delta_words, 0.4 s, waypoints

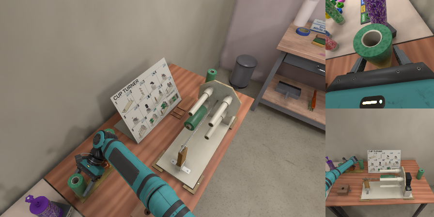R -341 869 304, -48 57 -67, -81 0 58, 73. Base. Camera 948, 1 76 65, 100 -2 0

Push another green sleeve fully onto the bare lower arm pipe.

R down 2 tipaway 0 close 6 B500500500
